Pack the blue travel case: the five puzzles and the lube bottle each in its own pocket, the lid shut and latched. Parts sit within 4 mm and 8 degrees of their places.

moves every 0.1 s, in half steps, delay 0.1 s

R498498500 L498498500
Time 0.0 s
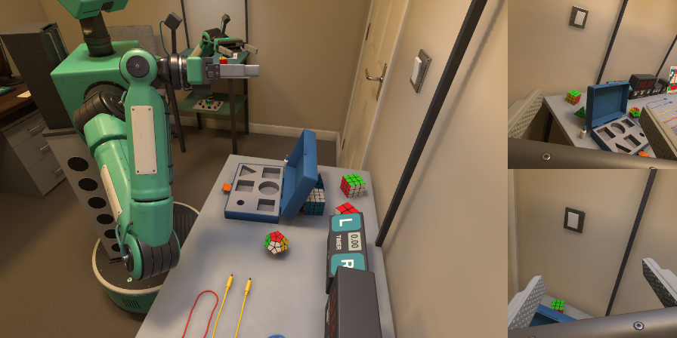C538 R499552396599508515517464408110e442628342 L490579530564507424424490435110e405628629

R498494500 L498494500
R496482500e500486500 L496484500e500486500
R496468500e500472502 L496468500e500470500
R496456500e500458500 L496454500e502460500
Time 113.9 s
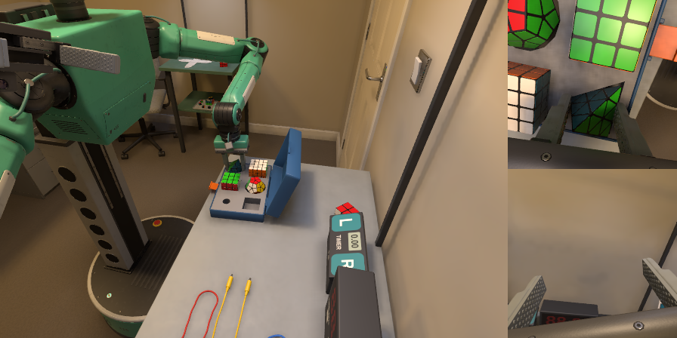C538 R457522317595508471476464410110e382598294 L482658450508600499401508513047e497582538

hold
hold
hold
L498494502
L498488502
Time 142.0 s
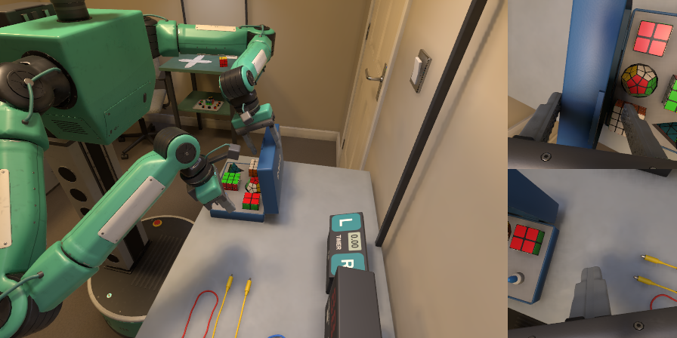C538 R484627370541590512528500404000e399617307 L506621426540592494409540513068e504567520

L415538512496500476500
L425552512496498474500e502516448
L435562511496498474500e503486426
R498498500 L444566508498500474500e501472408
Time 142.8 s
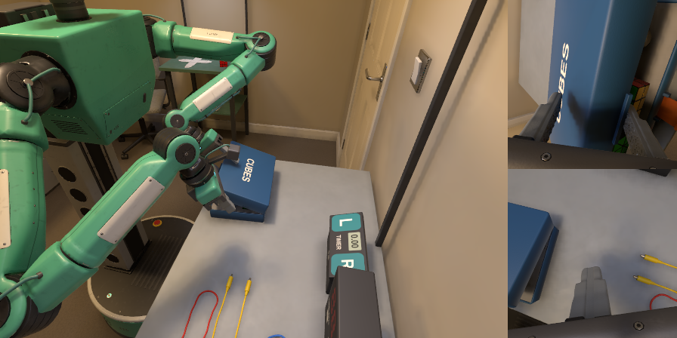C538 R484627370541590512528500404000e399617307 L478643430571570490431571509068e503567491

L478528506499500484500e481506431
R498498504 L484518505e487502463
R503498514500496500500 L490510505e495492480
R506502526502492500500 L494510504e495490482
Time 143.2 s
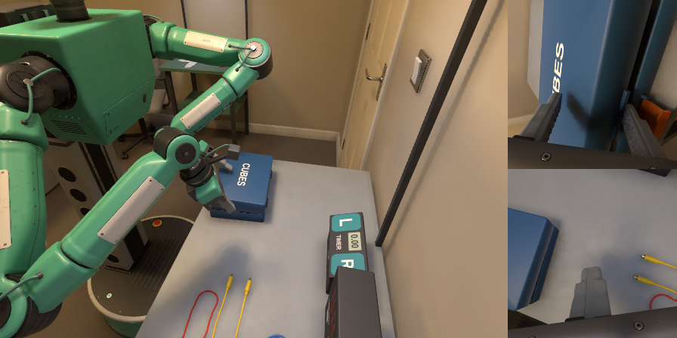C538 R484627370541590512528500404000e399617307 L474649430578561489440579509068e499568476

R513504545502482496500 L496506502
R519506563502474494500 L496504500
R522508579502468494500 L498504502
R524508584504466494500
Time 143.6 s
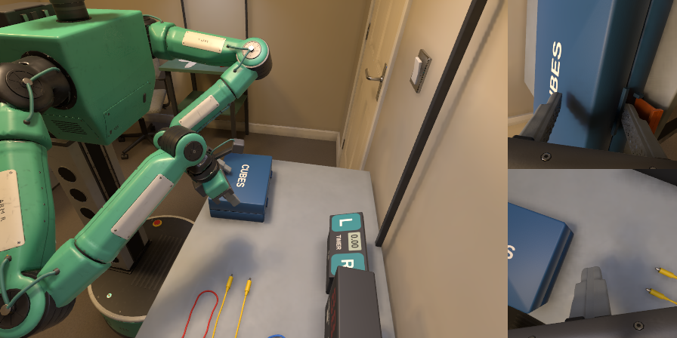C538 R487628378541589518540501408000e404619311 L473652430578562489439579509068e498568473

R524510586506466494500 L500502502
R524512588506466494500 L498504502
R525516590506464494500 L498504502
R525518592506464494500e540524551 L494502502
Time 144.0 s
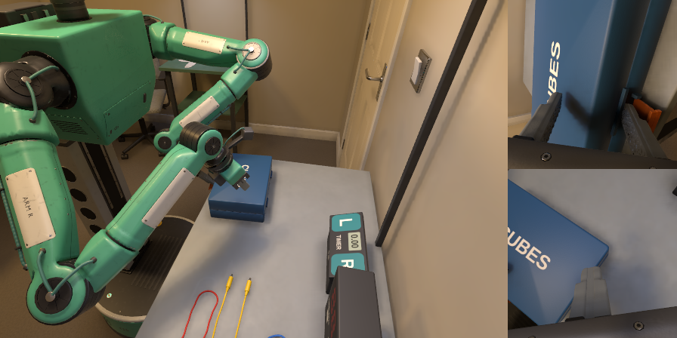C538 R492631396539587532561501421000e414623319 L473652430578562489439579509068e498568473

R523524595506466494500 L484492503
R521532595506468494500 L472482506e492486476
R518538581506476496500 L462480507e485478459
R510540561504486498500 L456488507500500500528e483492459
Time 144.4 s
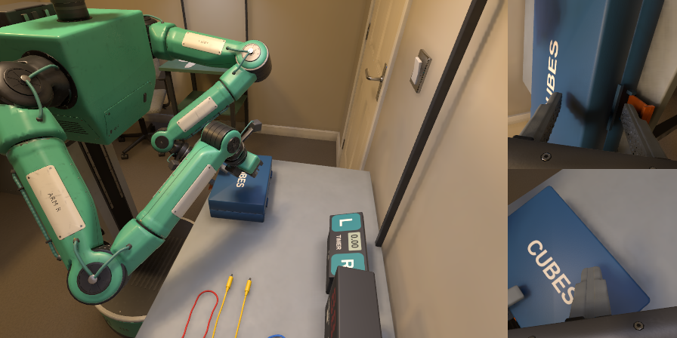C538 R498636416533583544580501440000e422628330 L470651431578562489439579509068e497568471

R505534538 L466504504
R501524520 L482518503
R501510508500500500500 L492514503
R498502504
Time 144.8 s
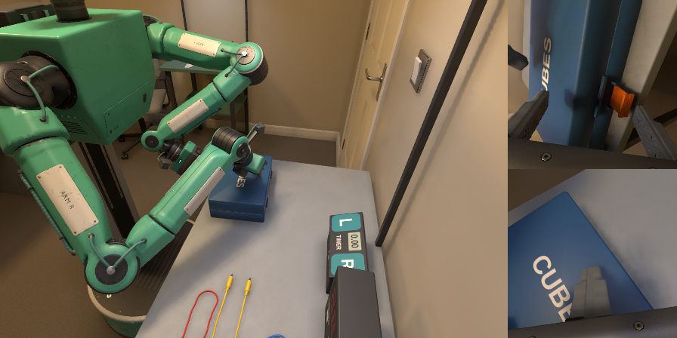C538 R500644425530582548583501445000e424631336 L464652432578562489439579509096e494569464

hold
hold
R500508500 L506508502
R500520498 L514514501
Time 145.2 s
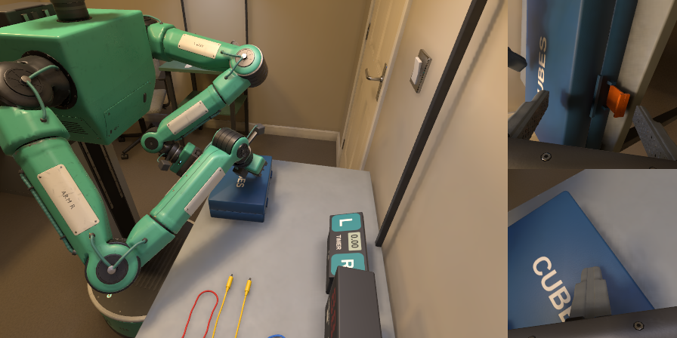C538 R500644426530582548583502445000e424632337 L463652432578562489439579509096e494570464

R498526498 L520512501
R496524498 L520504499
R496530498 L516494499498498500500
R494534496 L512482499
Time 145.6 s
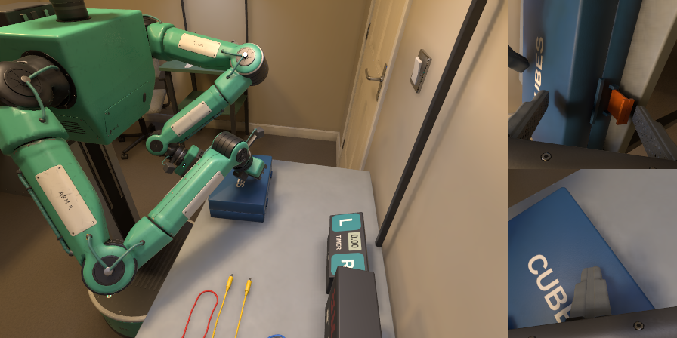C538 R500647425531582549583501445000e422632336 L466655432578562489439579509096e495569466

L512476499500500500500
L514476499
L514478499
L514480499
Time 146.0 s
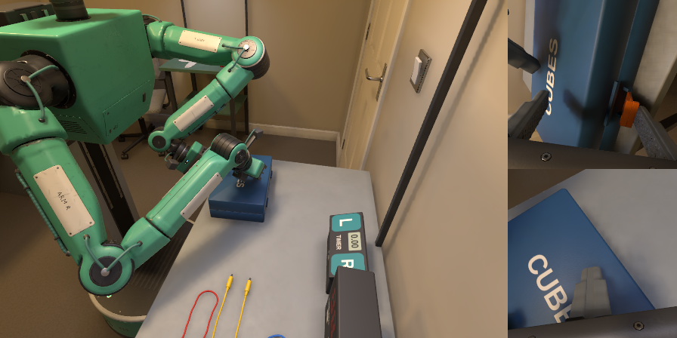C538 R500647425533580550583500445000e421633336 L469651431578562489439579508096e497565468

L520482499
R492536499 L524486496
R490536499 L528488496
R488536499 L530486496
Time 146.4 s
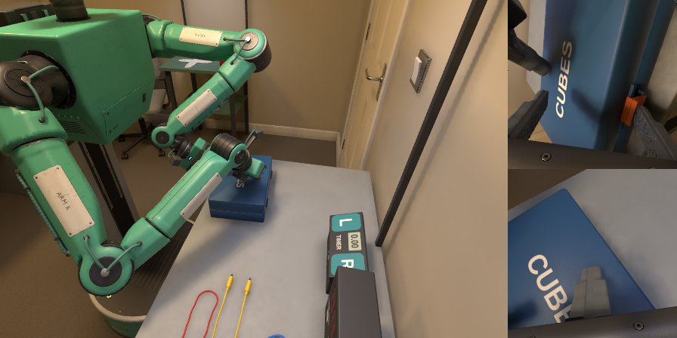C538 R500647425533580550583500445000e421633336 L473648431577562489438578508098e498561471

L530486498
R484536499
hold
L520490497497498490506
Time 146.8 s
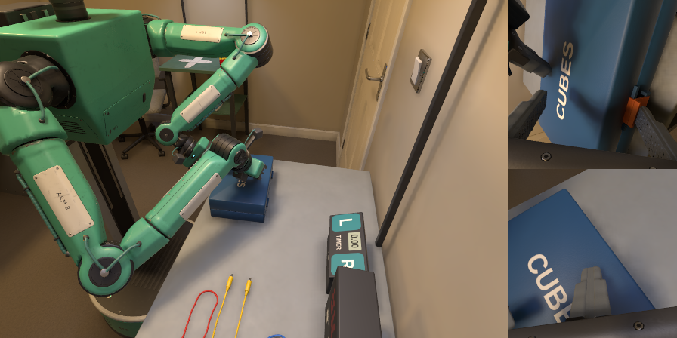C538 R500646425534580550583499444000e421633335 L474647431575565489436576509100e499558474

hold
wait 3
R492522501496498506500 L496496502498498494500
R498508500500500500500 L474500506500500498500
R498488498 L455490513500500500500
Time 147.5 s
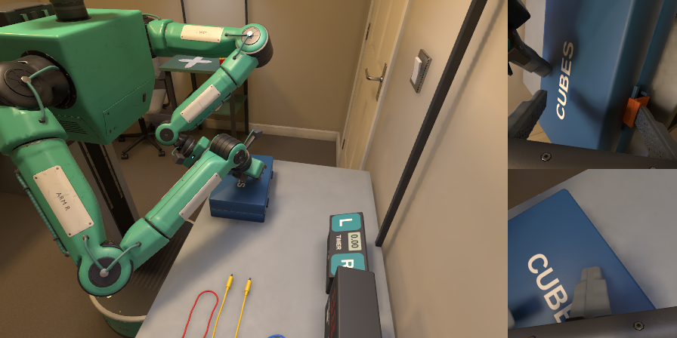C538 R500646425534580550583499444000e421633335 L474647431576564489436576509098e499559473

R496464494498500500540e510494501 L445474520e490498477
R485434485498500500540e517478487 L452452532e488458469
R476426476498500502540 L463442537500500500500e491446481
R483450481500500500540 L478460524
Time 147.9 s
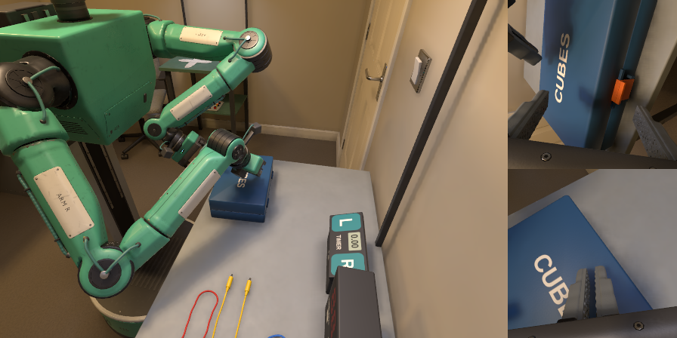C538 R499639423535579550583498444019e422631334 L465642435575565488436576509096e497558467

R494484494500500500540
hold
hold
hold
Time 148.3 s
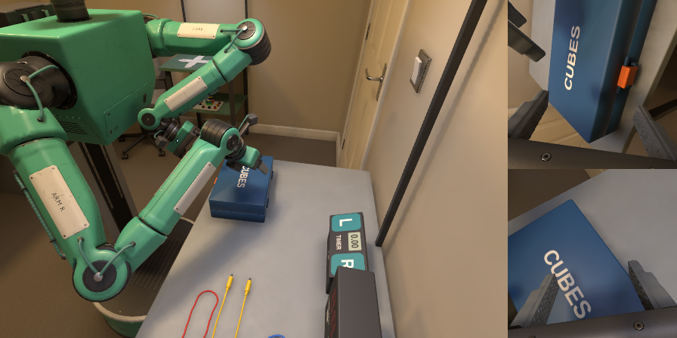C538 R497633420535580549583498444080e423629331 L462637437575565489436576509096e496554467

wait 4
L498500502
hold
L498500502
hold
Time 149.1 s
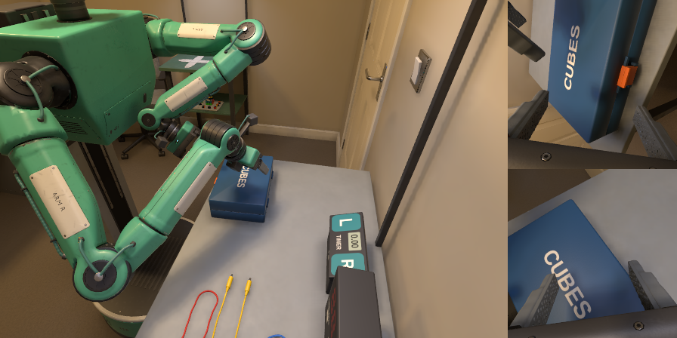C538 R497633420535580549583498444080e423629331 L462637437575565489436576509096e496554467

R498498502
R498488502e502490502 L498490502e500488502
R498474502e502474502 L498474502e500472502
R498458502e502460500 L498458502e502458504
R498448502e506454502 L498450502e502452506
